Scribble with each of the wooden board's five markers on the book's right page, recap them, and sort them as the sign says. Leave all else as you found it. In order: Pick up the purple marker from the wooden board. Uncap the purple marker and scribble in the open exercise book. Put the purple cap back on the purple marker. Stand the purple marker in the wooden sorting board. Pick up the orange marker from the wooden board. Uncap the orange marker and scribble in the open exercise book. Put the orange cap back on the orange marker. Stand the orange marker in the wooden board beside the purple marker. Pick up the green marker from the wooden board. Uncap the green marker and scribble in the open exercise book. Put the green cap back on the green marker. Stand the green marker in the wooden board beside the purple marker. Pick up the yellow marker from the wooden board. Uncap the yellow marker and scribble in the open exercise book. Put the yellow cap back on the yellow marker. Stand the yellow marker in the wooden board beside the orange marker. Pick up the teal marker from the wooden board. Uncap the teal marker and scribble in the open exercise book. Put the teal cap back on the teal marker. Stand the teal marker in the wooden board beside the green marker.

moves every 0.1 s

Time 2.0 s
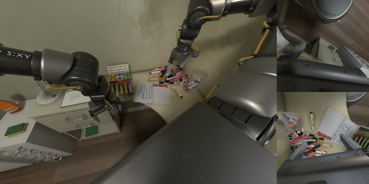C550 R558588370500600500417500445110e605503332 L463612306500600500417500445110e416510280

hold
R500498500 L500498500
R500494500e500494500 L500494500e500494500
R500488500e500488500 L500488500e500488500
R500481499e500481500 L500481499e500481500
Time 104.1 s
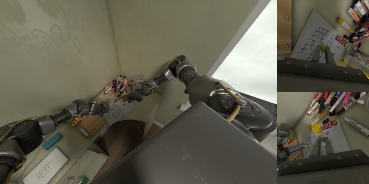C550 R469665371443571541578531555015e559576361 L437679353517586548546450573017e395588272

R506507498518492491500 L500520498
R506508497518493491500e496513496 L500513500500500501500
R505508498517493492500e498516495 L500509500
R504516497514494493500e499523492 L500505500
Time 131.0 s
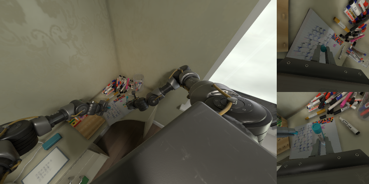C550 R477667362446568549575513565015e568589356 L437672354524581553541442570017e393587271

R491490505482508509500 L498460510511500482500
R491492506482508509500 L498462511512500482500
R492493505481508509500 L499463511512500482500
R492492505482508509500 L500462511512500482500
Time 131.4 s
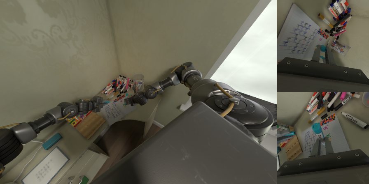C550 R473664364442572538578536550015e570584357 L436657358542565564525424560017e383587263

R492492505482508509500 L499462510512500482500
R491492505482508509500 L498461510513500482500e489506485
R491492505482508509500 L497463510512500482500
R491491506482508509500 L498469508510501485500
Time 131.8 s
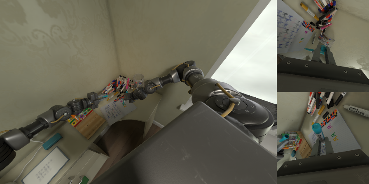C550 R470661366437572528577556531015e571582358 L436642362554542572505412547017e379589257

R491491505482508509500 L499477506507500489500
R491490505482508509500 L500487503504500494500
R491491505482508509500 L500495501
R492491505482508509500
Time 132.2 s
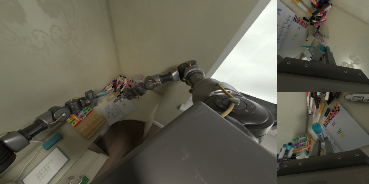C550 R466657368431570517572569507015e572581358 L435638364558534574498410543017e378591255

R491491505482508509500
R491491505482508509500
R490490506482508509500e500501500
R491490506482508509500e500501500
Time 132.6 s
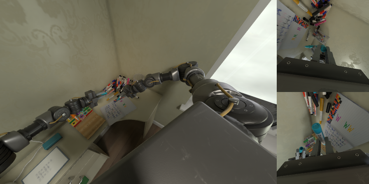C550 R463654371424564509562576482015e573582357 L435638364557535574499410543017e378591255

R491489506482508509500
R491490506483508510500
R491490506483508510500
R491490506482508509500
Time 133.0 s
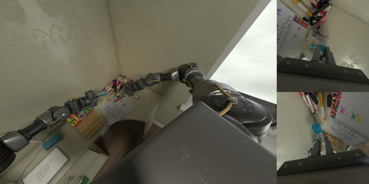C550 R459650373417555503549576458015e573584357 L435637364557535574499410543017e378590255

R490489507482508509500
R491490506482508509500
R490489506483508509500
R487488502484507508500
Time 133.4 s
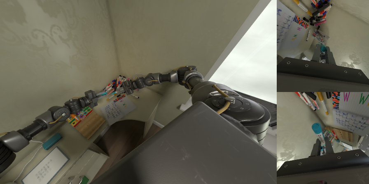C550 R456646375411546500535568436015e572587355 L435638364557535574499410543017e378590255

R482488498487506507500
R477490490491504505500
R475491486
R475492484
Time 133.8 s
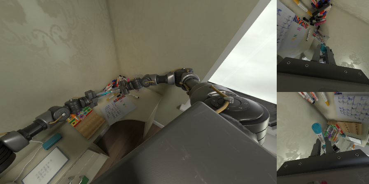C550 R447642372409540500528563427015e568590355 L435638364557535574499410543017e378591255

R476493484e483499503
R478494486
R480494487
R482494487
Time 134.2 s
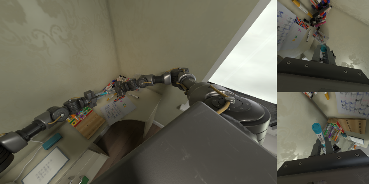C550 R441640368409542502527563427015e563590356 L433638363556535575499410543017e377590254

R483493486500498501500
R486494488
hold
R495497494
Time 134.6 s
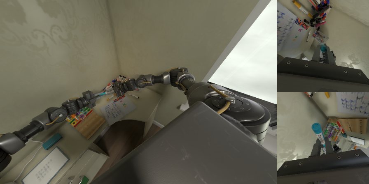C550 R439640368410543502528563427015e561590356 L432637362556535575498410543017e376590253

R502499498
R509501503
R511503505
R509503505
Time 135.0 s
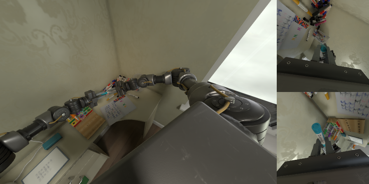C550 R442640369409541500528563428015e564590356 L435638364557535574499410543017e378590255

hold
hold
hold
R502501501500500500512
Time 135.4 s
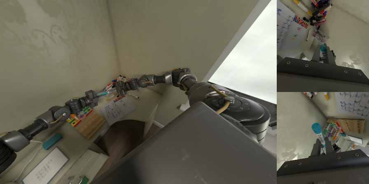C550 R443640369409541500528563428015e565591356 L436638364557535574499410543017e378591255

hold
hold
hold
R502499499 L499501500
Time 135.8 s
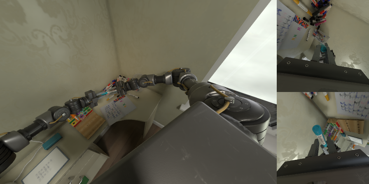C550 R443641369409541500528563428027e565591356 L435638364557535574499410543017e378591255

R503496498 L497504502
R508491496 L494506500498499504500
R515486494 L490506495495498510500
R524484495500500500540 L487503489493497516500
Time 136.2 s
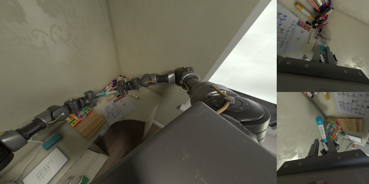C550 R447637368409541500528563428027e569589355 L433640363553542574505412547017e378589255

R532484498500500500540 L485502485492497519500
R533486501500500500540 L485502484492497519500
R525491502500500500537 L486502485491497519500
R515495502 L485503485491497519500
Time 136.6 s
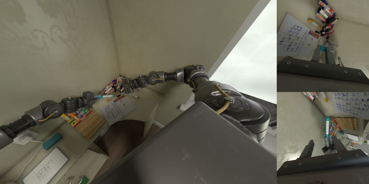C550 R458632368409541500528563428068e579584355 L427641357537561570524421556017e373579256

L485501485491497519500
L484502484491497519500
L485500484491497519500e504472514
R500500499 L485501484491497520500e507473516
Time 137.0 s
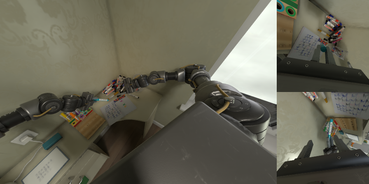C550 R459632368409541500528563428070e581584354 L421641351517576563540436566017e373569259

L486500484491496520500e510474518
L485500484491496520500e513477519
L484499484491496519500e516478520
R500500500 L485500484491497519500
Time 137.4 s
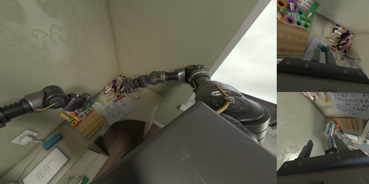C550 R459632368409541500528563428070e581584354 L415641345493584554551456574017e377560266

L485500483490497519500
L485499483490496519500
L485498483491496519500
L485499484491496519500e531486524
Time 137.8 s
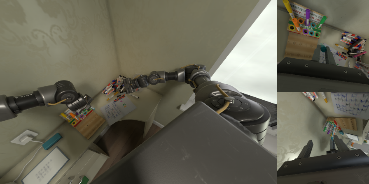C550 R459632368409541500528563428070e581584354 L409641338469585544556479580017e385555274

L484500484491496520500e538482527
L480504490493497518500e534486523
L475513498495497515500e524502516
L475518504497498510500
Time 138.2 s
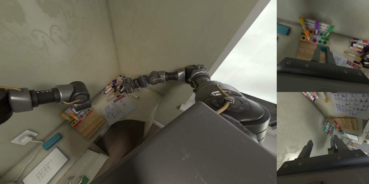C550 R459632368409541500528563428070e581584354 L400643336449579535555498584017e396551281

L481518506499499506500
L489511505
L496505503
hold
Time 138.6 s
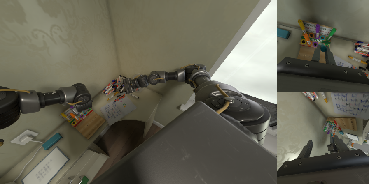C550 R459632368409541500528563428070e581584354 L396647337446577535555501584017e399555282

hold
hold
hold
hold
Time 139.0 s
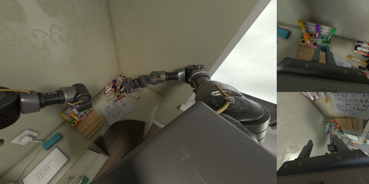C550 R459632368409541500528563428070e581584354 L396647337446577535555501584017e399555282

hold
L499503500
L499507500500500499500
L499509499
L500508499
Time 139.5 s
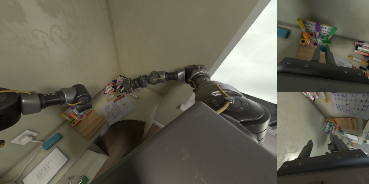C550 R459632368409541500528563428070e581584354 L396649337447577534555500584017e398556282

L501506499
L502503499
L502502499499500498500
L499501500497500496500
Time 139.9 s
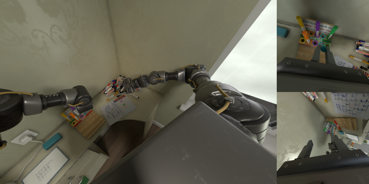C550 R459632368409541500528563428070e581584354 L396651337447578534555500584017e398558282

L494501503495500492500
L490501505492500488500
L488502507491500486500
L487502508491500486500
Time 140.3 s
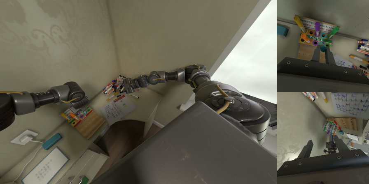C550 R459632368409541500528563428070e581584354 L393651339457586528555500584017e394556280

L488503508492500487500
L490504507493500489500
L493508505495500492500
L495511503497500495500
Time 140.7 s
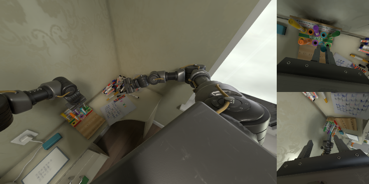C550 R459632368409541500528563428070e581584354 L389653342471594519555500584017e393557279

L497512501
L499509500
L500505500
hold
